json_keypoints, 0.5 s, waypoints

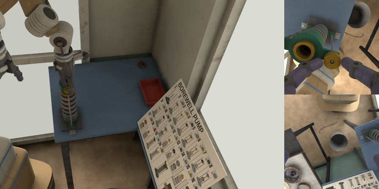R 339 -67 443, 0 0 -100, 0 100 0, 126, tips 0 -74 146, 0 74 147. L 409 162 259, 0 0 -100, 70 -72 0, 27, tips 0 22 146, 0 -21 147. Base. Camera 717 -531 1080, -3 67 -75, 98 18 11
{"right": {"points": [339.5, -66.8, 562.8, 339.3, -140.0, 442.9, 339.3, 6.1, 442.7], "thumb": [0.0, -74.4, 146.1], "index": [0.0, 73.6, 146.7]}, "left": {"points": [409.3, 162.2, 378.7, 425.2, 145.6, 258.6, 392.7, 179.0, 258.7], "thumb": [0.0, 22.4, 145.7], "index": [0.0, -20.8, 146.5]}, "base": [0.0, 0.0, 0.000]}

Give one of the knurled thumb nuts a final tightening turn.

{"right": {"points": [339.4, -66.7, 562.7, 339.2, -139.9, 442.9, 339.2, 6.2, 442.6]}, "left": {"points": [409.3, 162.5, 378.6, 416.0, 155.4, 258.6, 402.0, 169.7, 258.6], "thumb": [0.0, 9.9, 141.8], "index": [0.0, -1.2, 139.8]}}
